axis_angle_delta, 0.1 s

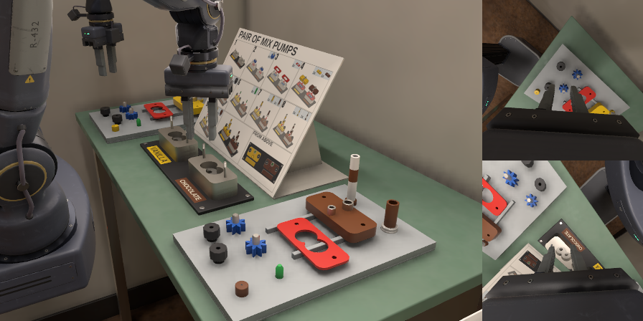R 378 -155 134, -1 1 -100, -80 60 1, 30. L 338 406 136, 0 -1 -100, 81 58 -1, 30. Base. Camera 83 -877 439, 42 80 -42, 88 -47 -1

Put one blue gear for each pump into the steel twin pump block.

right position: 0.1 -5.1 -2.6; rotation: -0.02 -0.03 1.00 13.5
left position: 1.9 1.2 -3.2; rotation: 0.03 -0.01 -1.00 14.5
base: 0.0 0.0 0.0
